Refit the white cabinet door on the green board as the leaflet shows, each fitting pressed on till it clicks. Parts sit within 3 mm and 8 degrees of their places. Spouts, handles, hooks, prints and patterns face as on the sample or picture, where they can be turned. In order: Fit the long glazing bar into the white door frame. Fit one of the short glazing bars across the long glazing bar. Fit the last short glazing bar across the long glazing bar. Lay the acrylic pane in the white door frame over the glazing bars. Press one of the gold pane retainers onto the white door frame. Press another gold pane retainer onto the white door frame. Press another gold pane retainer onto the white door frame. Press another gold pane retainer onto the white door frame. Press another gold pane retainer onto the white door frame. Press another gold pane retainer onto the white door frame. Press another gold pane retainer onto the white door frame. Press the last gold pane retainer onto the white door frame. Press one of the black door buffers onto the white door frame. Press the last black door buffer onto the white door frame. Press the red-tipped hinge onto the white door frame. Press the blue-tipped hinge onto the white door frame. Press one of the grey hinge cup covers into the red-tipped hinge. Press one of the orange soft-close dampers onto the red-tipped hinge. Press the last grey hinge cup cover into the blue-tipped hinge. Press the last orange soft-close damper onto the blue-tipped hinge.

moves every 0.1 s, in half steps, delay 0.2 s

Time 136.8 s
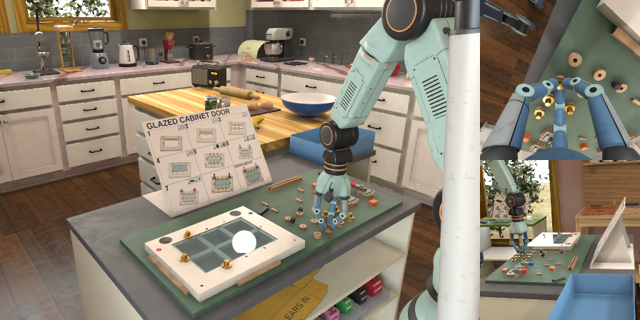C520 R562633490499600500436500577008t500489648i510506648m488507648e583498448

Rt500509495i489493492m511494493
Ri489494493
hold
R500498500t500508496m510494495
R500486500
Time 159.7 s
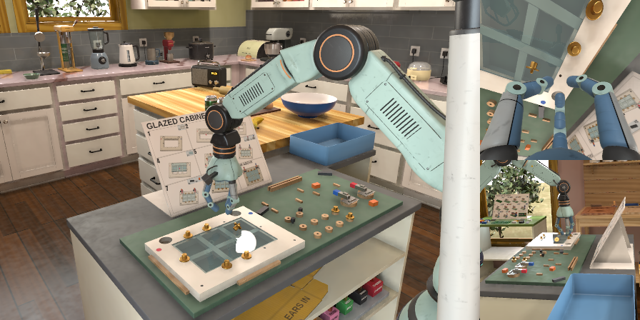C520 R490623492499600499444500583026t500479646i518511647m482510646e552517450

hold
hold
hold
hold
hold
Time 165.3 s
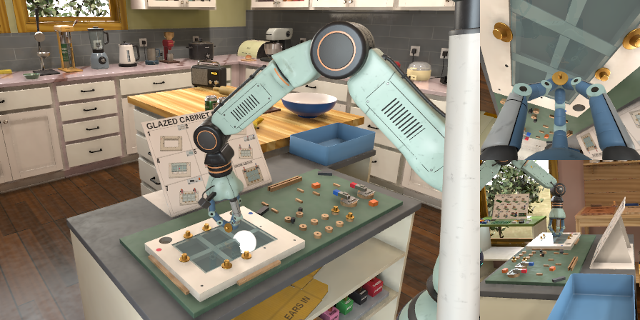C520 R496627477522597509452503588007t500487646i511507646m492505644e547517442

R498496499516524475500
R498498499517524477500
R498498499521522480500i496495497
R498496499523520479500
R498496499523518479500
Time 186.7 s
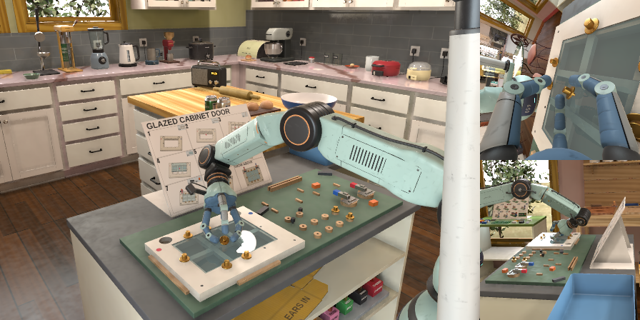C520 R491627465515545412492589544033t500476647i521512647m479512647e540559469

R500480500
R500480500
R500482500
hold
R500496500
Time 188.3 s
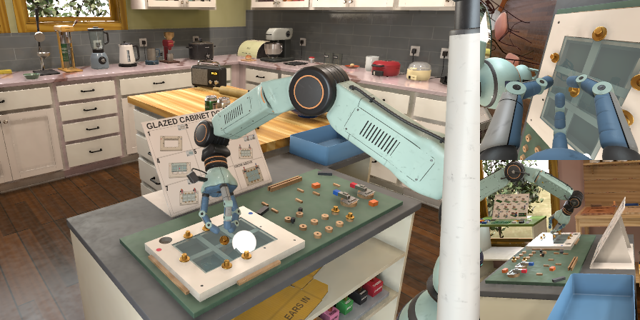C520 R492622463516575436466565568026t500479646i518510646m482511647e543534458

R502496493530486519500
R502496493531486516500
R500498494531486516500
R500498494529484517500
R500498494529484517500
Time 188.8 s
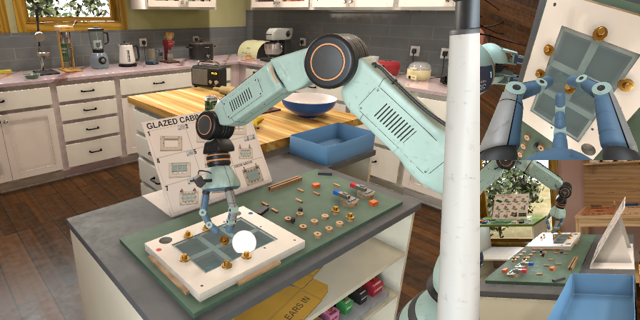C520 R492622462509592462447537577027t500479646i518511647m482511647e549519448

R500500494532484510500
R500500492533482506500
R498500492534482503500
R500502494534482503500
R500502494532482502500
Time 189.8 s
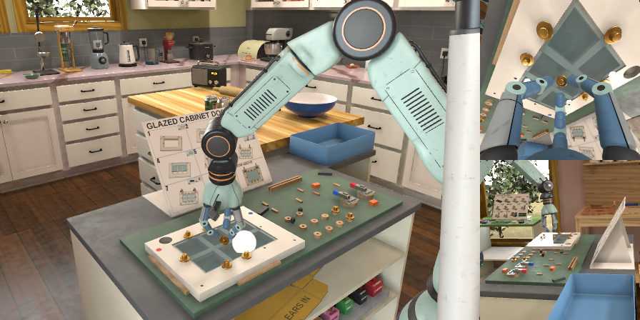C520 R492623461501597523421486560026t500479646i518511647m482511647e555506431

R500506494534482503500
R500506494532482504500
R501504496530484502500
R501504496525486502500
R501502498517490502500
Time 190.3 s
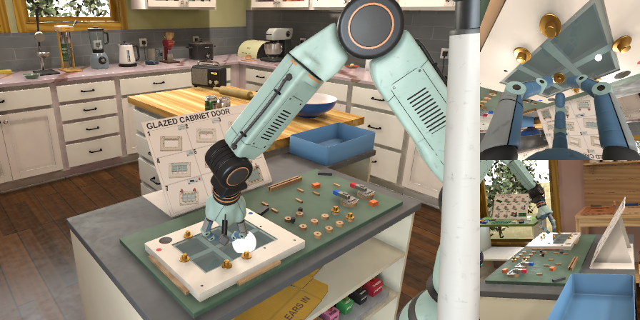C520 R492624460492587550413470539026t500479646i518511647m482511647e554505425

R500500500506496500500
hold
hold
R502506501
R505510505
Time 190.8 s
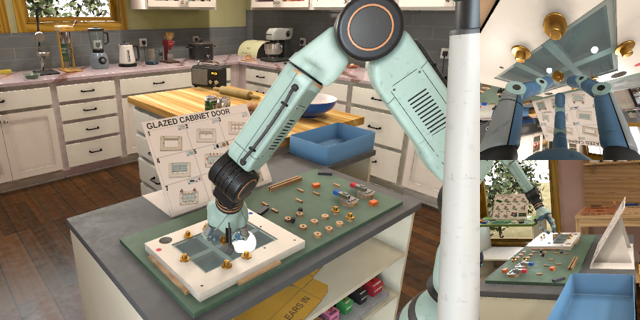C520 R492625460490583555412467533026t500479646i518511647m482511647e553505423

R505516509
R501518512
R499518513
R497516511t500505500i495497500m505497500
R498510507
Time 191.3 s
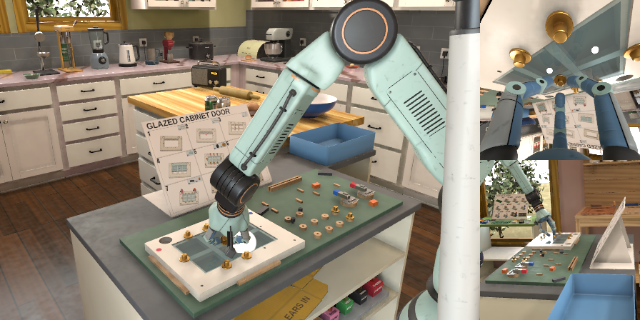C520 R493629463490583555412467533026t500479646i518511647m482511647e551507425

R499504502t500505500i495497500m505497500
R500502500t500505500i495497499m505497499
Rt500505500i495497499m505497499
Rt500505500i495497500m505497500
Rt500505500m502499500
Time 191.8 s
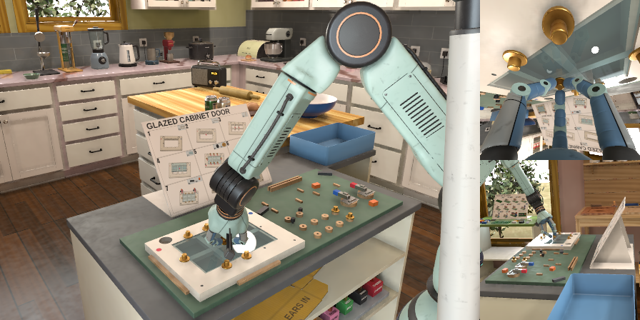C520 R493630463490583555412467533011t500487647i511507646m489507647e550508425

Rt500502499i497498498m504498498
Rt500505496i493495494m508495494
Rt500508495i489493492m512493492
Ri490494494m510494494
hold
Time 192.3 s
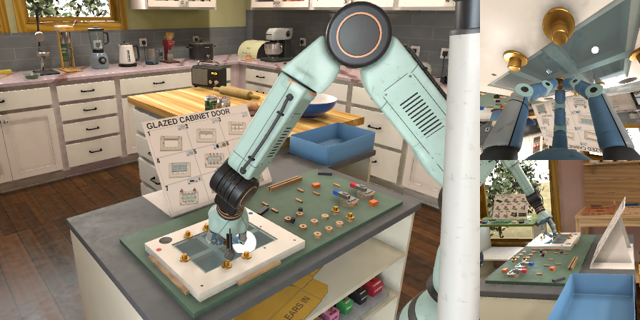C520 R493630463490583555412467533007t500488646i510506646m490506646e550508425

hold
R500484500
R501466502500502500500
R501452504492506500500
R499450511482510503500
R497460534474514505500
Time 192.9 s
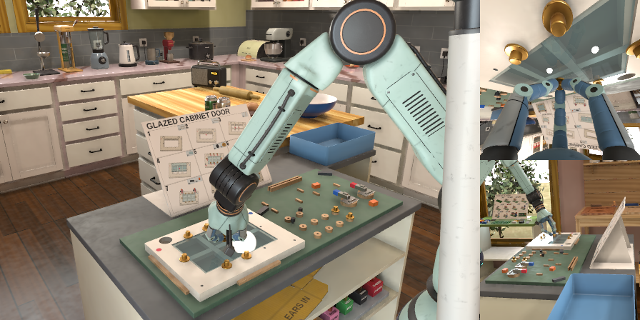C520 R493625464491583555412467534007t500488646i510506646m490506646e554505425

R496476555470518504500
R493488566470520504500
R493496568469520502500
R495504566468520502500
R494512564468522502500
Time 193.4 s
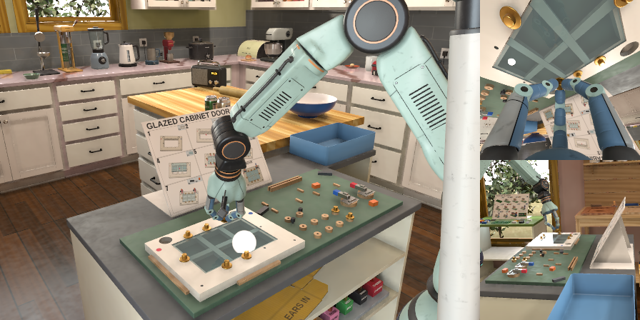C520 R492618475494594534420475555007t500488646i510506646m490506646e558505434

R495524559469522500500
R496534553470520498500
R495534543475518498500
R498528532481514499500
R500516516489508499500
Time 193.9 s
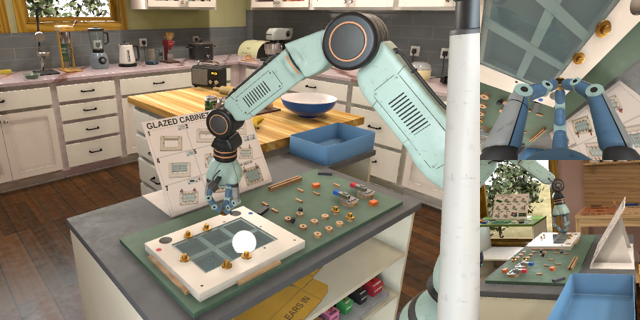C520 R490624490498600505433495574007t500488646i510506646m490506646e553516449

hold
hold
hold
R500506500499500496500
R498510501496500493500
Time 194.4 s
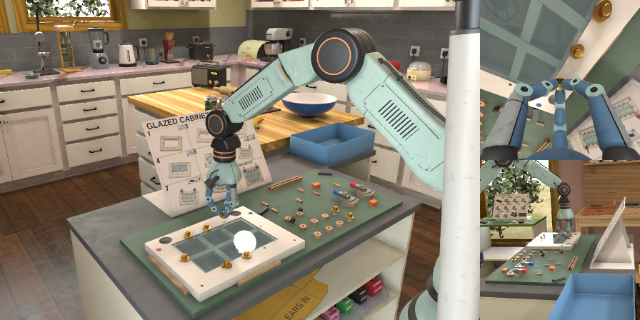C520 R490626492499600499437500577007t500488646i510506646m490506646e551519451

R498514501
R499514498
R500514500
R500514500
hold
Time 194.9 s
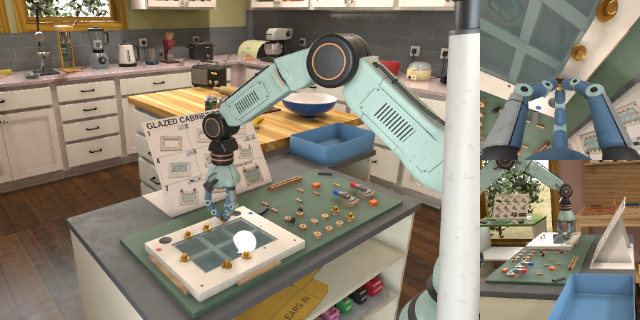C520 R490629492502600497437504577007t500488646i510506646m490506646e549522453

hold
hold
R500512500
R500522500
R500528500
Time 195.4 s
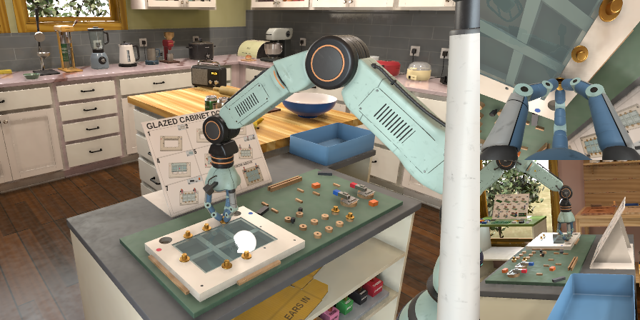C520 R490631492502600497437503577007t500488646i510506646m490506646e549522453

R501532498
R501534498498500499500
R501530498
R501518498
R501506498t500506497i493496497m507496497
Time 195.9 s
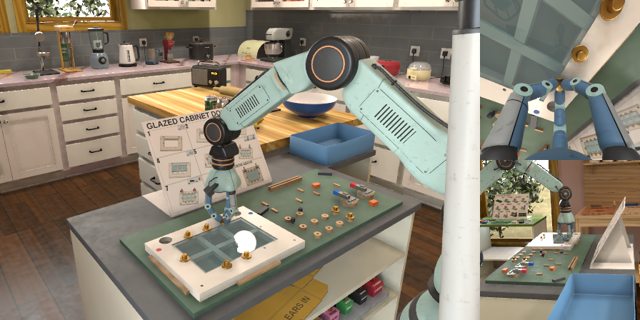C520 R490632493501600497437502577007t500488646i509505645m490505645e549523453

R501498498t500502499i498498499m503498499
R499494498t500499500i501500500m499500500
R499494498t500496500i503501499m498501499
Rt500495500i504502499m496502499
hold
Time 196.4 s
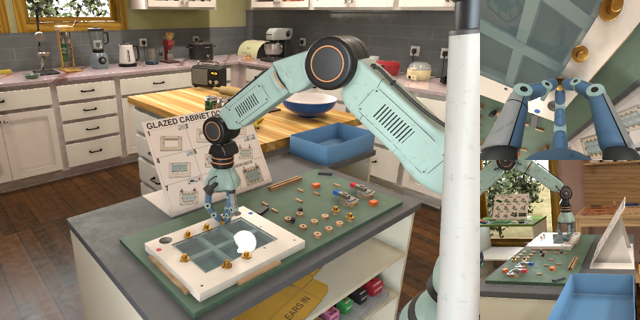C520 R490631492502600496437504577010t500487646i511506646m488507646e549522453

R500498500
Rt500498500i502501501m498501501
Rt500498500i502501501m498501501
Ri503502501
Ri502501501m498501501
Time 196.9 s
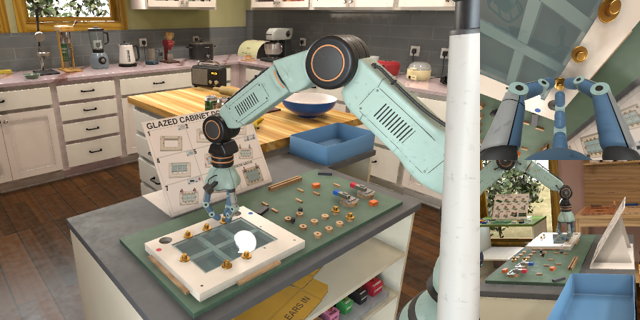C520 R490630492502600496437504577020t500481646i515509645m484509646e549522453

R501498502i502501501
R501484502
R504470501
R520460505500502500500t500499500
R540460512500504500500t500498500i501501500m499501500
R569470519502506499500
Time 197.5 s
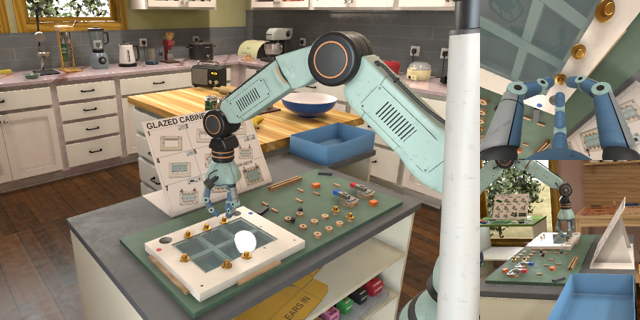C520 R492625493501600496437504578023t500481646i517510646m483510646e552519452

R590482526502506499500
R599492529500506500500
R601498529500506500500
R601500529502506499500
R601498529502506499500
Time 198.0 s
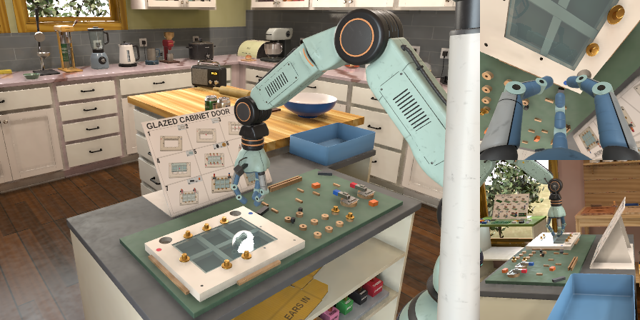C520 R515620499500600497442503581026t500479646i518510646m482511646e565508452

R601500529500508500500
R599500529500508500500
R598500527502506499500
R598502527501506498500
R598508527501506498500
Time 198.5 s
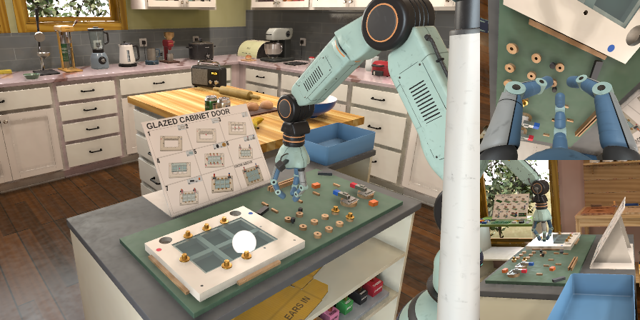C520 R542620507499600498447501585026t500479646i518511646m482511646e578502452

R599514529502506499500
R592524527500506500500
R583532523500506500500
R560530517501504498500
R536520511501504498500
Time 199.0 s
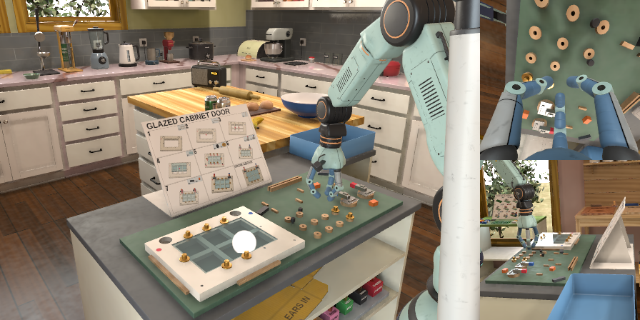C520 R567625514499600499452500588026t500479646i518511646m482511646e586502456

R518510504
hold
R500500500
hold
R498502501
R498510501501498502500
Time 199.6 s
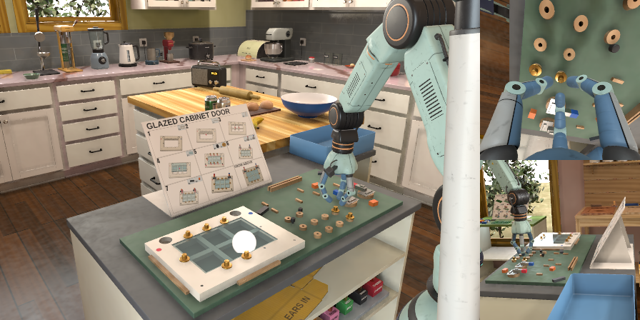C520 R572628515499600499453500588026t500479646i518511646m482511646e587503458

R498518501
R498524501
R498524501t500504500i497498500m504498500
R500516500
Rt500504500i497498500m504498500
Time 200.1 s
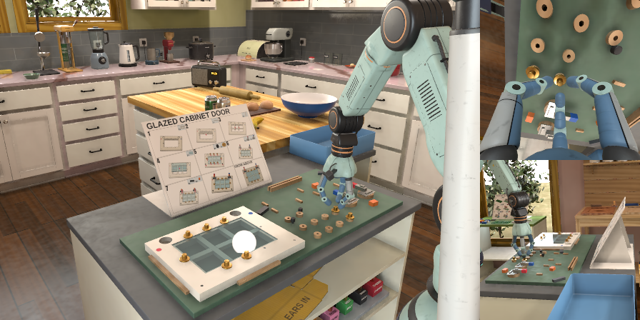C520 R571632516499600499453500588026t500479646i518511646m482511646e586505461

R502502499t500504500i496498500m504497500
Rt500504500m504497500
Rt500504500i496498500m504497500
Rt500504500i496498500m504498500
Rt500504500i496498500m504498500
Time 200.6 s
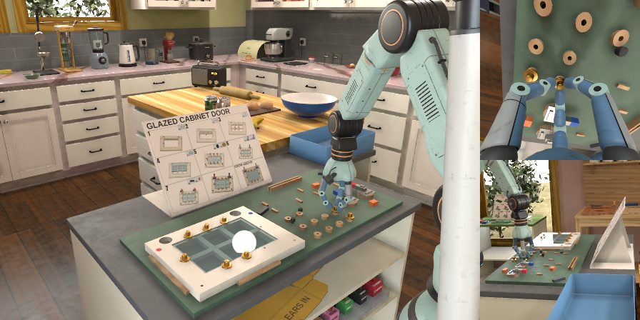C520 R572634516499600500453500588013t500486646i513508646m488507647e586505461

Rt500499500i498499500m500500499
Rt500502499i496497498m505497497
Rt500506497i493495495m509495495
hold
Rm507496496
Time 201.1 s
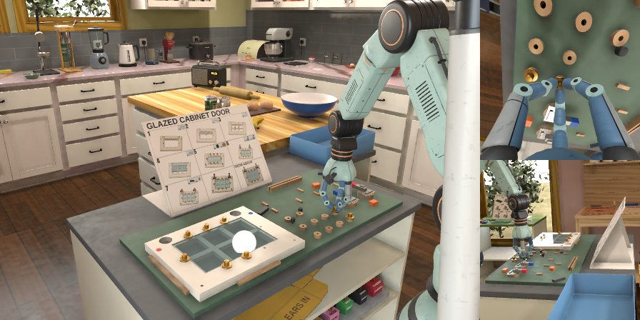C520 R572633516499600500453500588009t500487647i511506647m490506646e586505461

R500498500
R498484501
R498468501
R495452495
R486446485
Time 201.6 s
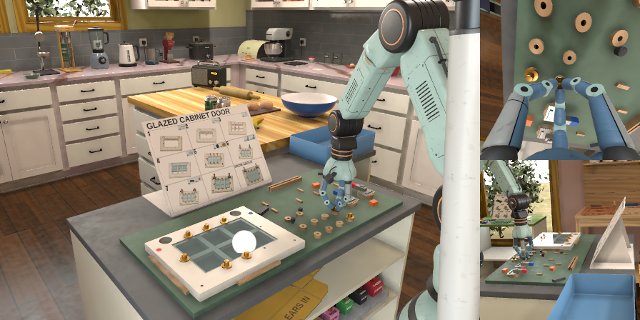C520 R571631516499600500453500588007t500488646i510506646m491505646e587504459

R461458461
R433478435
R421490422
R418496418t500506497i492496496m507495496
R419498420t500507496i491496495m508494495
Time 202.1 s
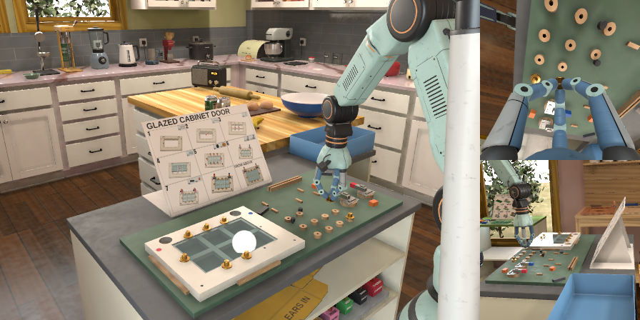C520 R561621505499600500453500588007t500488646i510506646m491505646e585498448

R419500422t500508496i490495495m510494495
R419500420
R421502420
R421504420m510494494
R419506422498500501500
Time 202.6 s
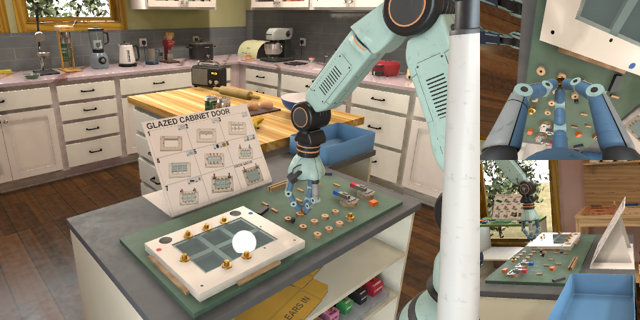C520 R539621484500600500453500588007t500488646i510506646m491505646e579496439

R422516424
R429526430
R447524448
R464516466
R483508484t500507497i492496496m508495496
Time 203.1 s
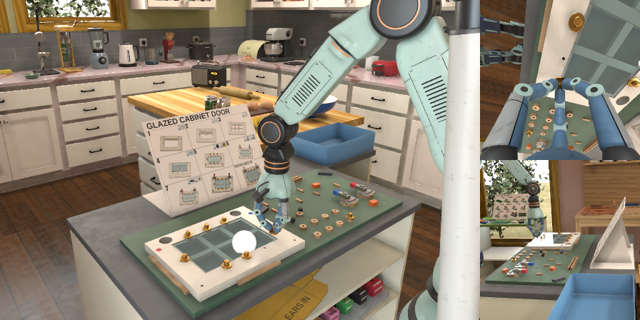C520 R520625464500600500453500588007t500488646i510506646m491505646e569499436

Rt500505498i494496497m506496497
Rt500505497
hold
hold
R504506499
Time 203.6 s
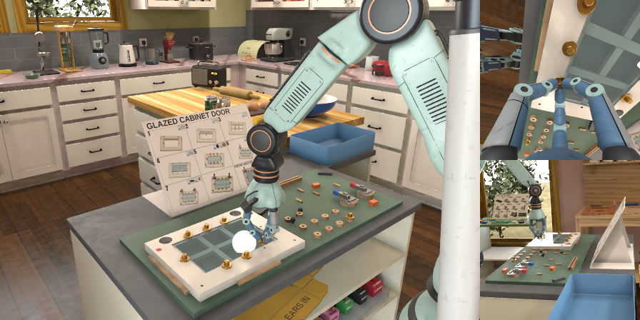C520 R516626461500600499453500588007t500488646i510506646m490505647e568499435

R506510498
R504512499
R500514500
R500514500
R500514500
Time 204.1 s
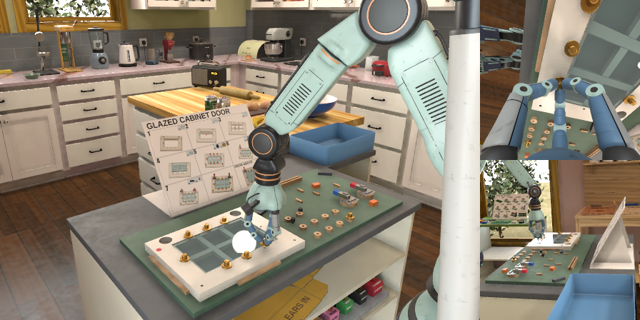C520 R517629461500600499453500588007t500488646i510506646m490505647e567500436

hold
R500504500
Rt500506497i492496495m507495495
Rt500507497i491495495m509494495
R500504500t500508497i490495494m510493494
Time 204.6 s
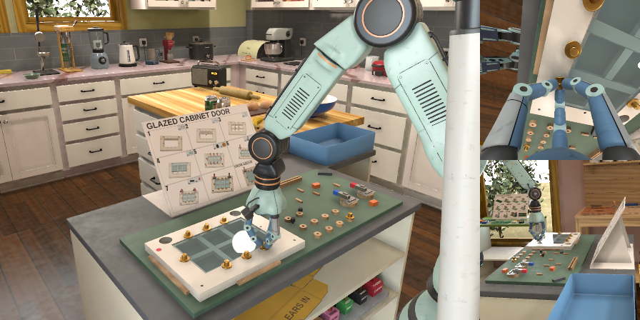C520 R517631461500600499453500588007t500488646i510506646m490505647e566501437

R500512500
R500520500
R500526500i491494495
R501532498m510495494
R499532498
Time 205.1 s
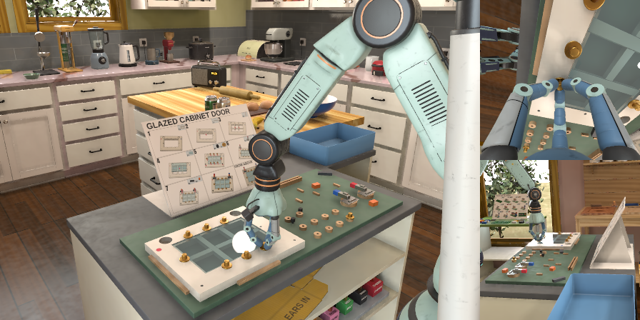C520 R517632461499600500453500588006t500488646i510506645m491505645e565501437

R500530500
R500518500
R500504500t500505498i493495497m508496497
R500496500t500502499i498498499m503498499
R500492500t500499500i501501500m499500500
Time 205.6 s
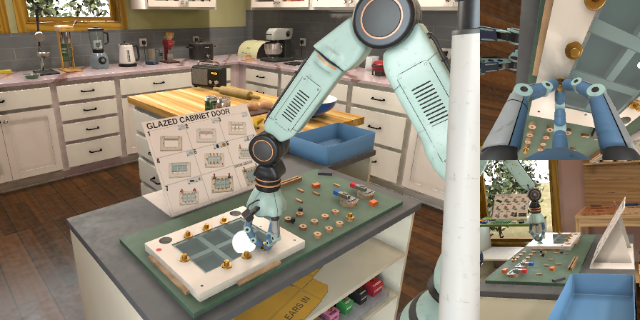C520 R517632461499600499453500588007t500489646i510507645m491505645e565501437

Rt500497499i502502499m498501499
R500494500t500496499i503502499m497502499
hold
Rt500496501i503501501m497502501
Rt500497501i503501501m497502501
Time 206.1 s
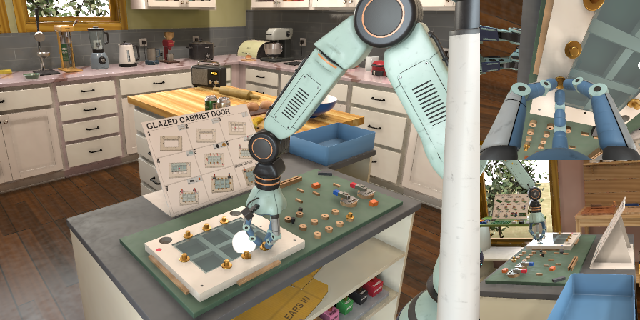C520 R517630461500600499453500588013t500485645i513508645m488507645e566501437

Rt500497501i503501501m497502501
Ri502501501m497502501
hold
R500498500i501500501
R500484500
R503470503t500498500i502500500m498501500
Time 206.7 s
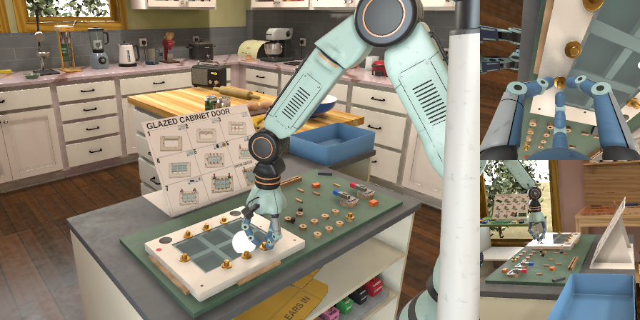C520 R517630461500600499453500588023t500481646i516510646m483510646e566501437

R523464517
R546466533i501501500
R569476548
R581488557
R585494562
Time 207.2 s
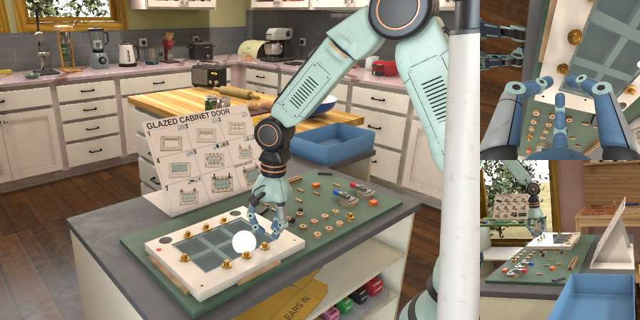C520 R524623466499600499453500588026t500479646i518510646m482511646e575496435

R587498564
R587500562
R587500562
R587500564
R587502562
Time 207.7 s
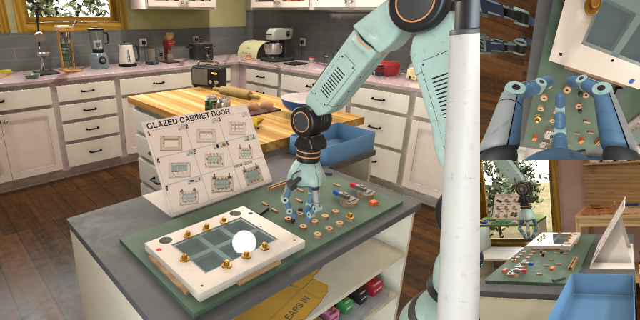C520 R547621482499600499453500588026t500479646i518511646m482511646e584494438

R586506560
R584512560
R580522557
R572530553
R554526539
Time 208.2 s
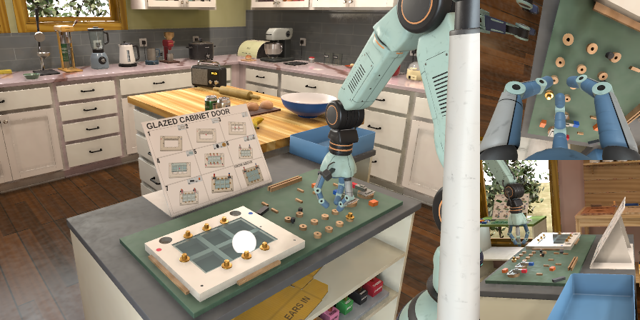C520 R570623498498600499453500588026t500479646i518511646m482511646e589496446

R533516524
R517508510
hold
hold
hold
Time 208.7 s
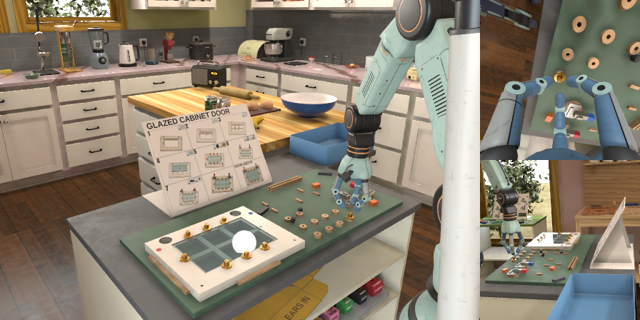C520 R580628506499600499453500588026t500479646i518511646m482511646e591499452

R498512499
R498522499502502499500
R500526500
R500522500t500504500i496498500m503498500
R500516500
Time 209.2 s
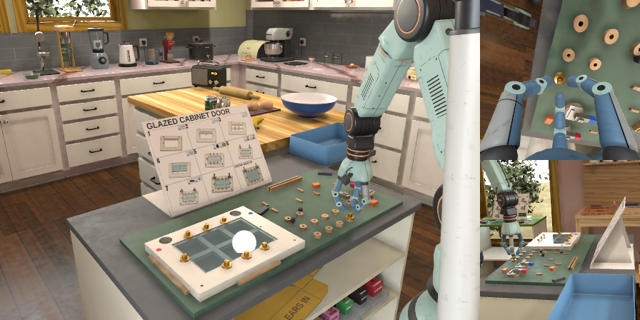C520 R580631505499600500453500588026t500479646i518511646m482511646e590500454

R500508500t500504500i496497500
Rt500504500i496497500m503498500
R500500500t500504500i496497500m503498500
Rt500504500i496498500m503498500
Rt500504500i496498500m503498500
